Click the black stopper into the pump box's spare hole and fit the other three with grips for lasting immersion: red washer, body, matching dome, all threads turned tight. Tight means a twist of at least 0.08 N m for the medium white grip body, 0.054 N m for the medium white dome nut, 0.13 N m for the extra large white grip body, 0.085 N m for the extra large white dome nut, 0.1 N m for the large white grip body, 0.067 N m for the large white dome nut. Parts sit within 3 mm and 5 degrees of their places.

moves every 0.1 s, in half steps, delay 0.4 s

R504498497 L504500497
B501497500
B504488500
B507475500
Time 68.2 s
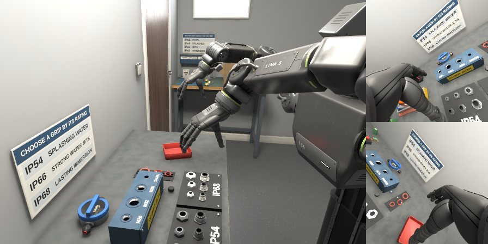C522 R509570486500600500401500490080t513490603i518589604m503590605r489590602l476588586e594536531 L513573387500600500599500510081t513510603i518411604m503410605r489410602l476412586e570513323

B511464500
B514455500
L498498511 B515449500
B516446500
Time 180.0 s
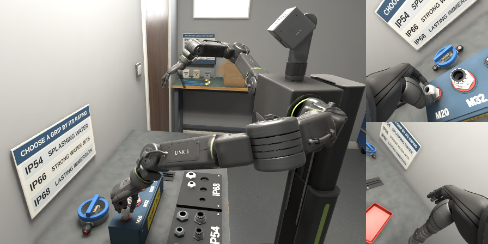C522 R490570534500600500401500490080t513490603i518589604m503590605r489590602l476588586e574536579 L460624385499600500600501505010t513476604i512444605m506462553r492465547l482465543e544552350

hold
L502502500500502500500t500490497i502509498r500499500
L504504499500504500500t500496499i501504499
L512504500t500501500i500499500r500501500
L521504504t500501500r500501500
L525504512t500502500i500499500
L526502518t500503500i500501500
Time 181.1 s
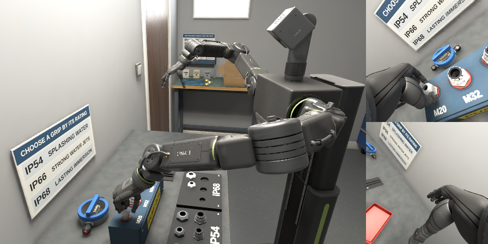C522 R489570534500600500401500490080t513490603i518589604m503590605r489590602l476588586e574536579 L462624386499600500600501503016t513477604i512436605m506462553r492465547l482465542e545552348

L522500465i499507499e528514475
L508500456i498503499
L490502457i498499500
L473502466i498496501
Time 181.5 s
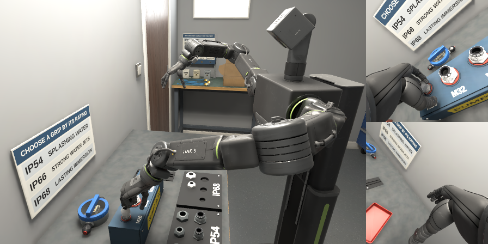C522 R489570534500600500401500490080t513490603i518589604m503590605r489590602l476588586e575536579 L467624388499600500600501502018t513480604i514438605m506462553r492465547l482465542e548552346

L466500490i499495501
L465498510t500502500m500500501r500500501l500500501
L478498524i500498500m500501505r500502502l500501503
L492498532
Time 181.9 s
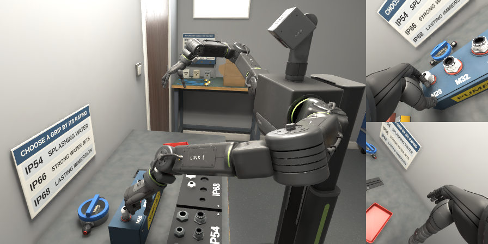C522 R490569534500600500401500490080t513490603i518589604m503590605r489590602l476588586e574536579 L469624382500600500600500502015t513481604i513445604m506462553r492465547l482465542e551554343

L504498534i501501500r500501502l500500502
L514498534l500500501
L527498526i502506500r500500501l500500501
L535498514i502508500r500500501
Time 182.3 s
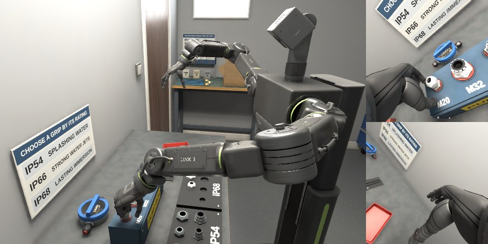C522 R489570534500600500401500490080t513490603i518589604m503590605r489590602l476588586e574536579 L462625382500600500600500503019t513482604i512439605m506463554r492465548l482465543e547555346

L538498495i501510500
L535500479i500510499e523494481
L524500465r500499501l501501500
L509502460i499502499
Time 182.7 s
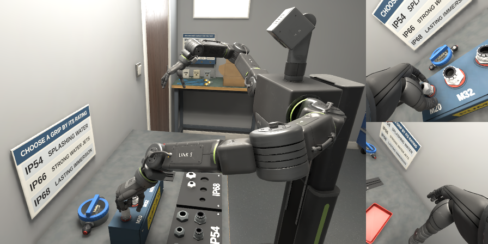C522 R489570534500600500401500490080t513490603i518589604m503590605r489590602l476588586e575536579 L464625388500600500600500502022t513483604i513433605m506463558r492467550l481466546e546555347

L491502461i498499500
L476500470i498496500
L468500490i498495501
L465498509i500495501m500500502r500500502l500500501
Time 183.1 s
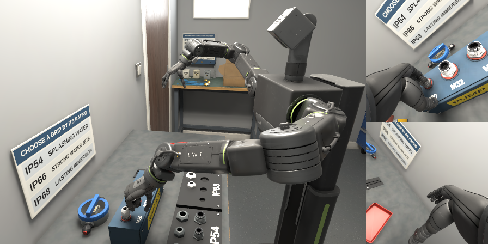C522 R490570534500600500401500490080t513490603i518589604m503590605r489590602l476588586e574536579 L469624386500600499600500502016t513483604i514445605m506463558r492466551l482466546e550554344

L476498523i500496501
L490498532
L505498536i501499500m499500501l500500501
L516498534l500500501
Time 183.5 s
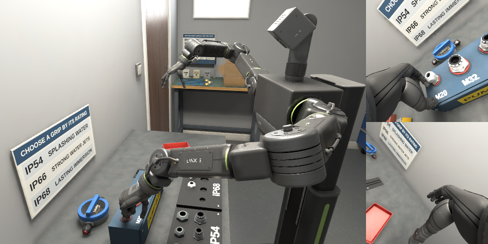C522 R489570534500600500401500490080t513490603i518589604m503590605r489590602l476588586e574536579 L465625381500600500600500503017t513483604i512443605m506463558r492466552l482467546e548555345

L527500526i502505499m500500501
L535500512i502507499
L538500495i501509499e519492484
L535500479i500509499
